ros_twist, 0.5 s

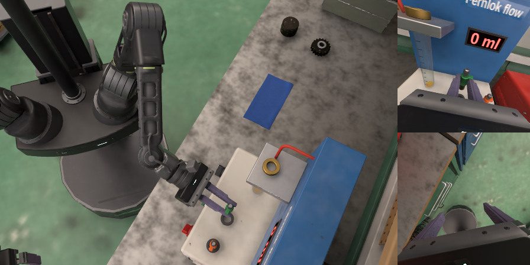R 549 -198 1068, 0 0 -100, 0 -100 0, 110. L 562 402 1112, 65 63 -42, 70 -71 1, 20. Camera 721 275 2120, -37 10 -93, 27 96 0

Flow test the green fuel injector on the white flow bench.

right_twist: {linear: {x: 0.000, y: 0.000, z: 0.000}, angular: {x: 0.00, y: 0.00, z: 0.00}}
right_gripper: {position: 0.110}
left_twist: {linear: {x: -0.046, y: 0.009, z: 0.229}, angular: {x: 0.00, y: 0.00, z: 0.00}}
left_gripper: {position: 0.000}
